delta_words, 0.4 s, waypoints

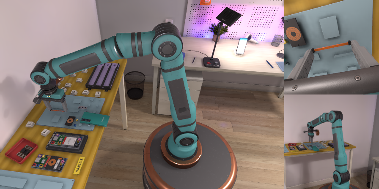R -435 758 723, 0 100 0, -99 0 13, 77. Camera 809, 0 67 74, 100 0 0

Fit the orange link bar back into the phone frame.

R right 70 up 7 near 102 tipaway 0 close 3
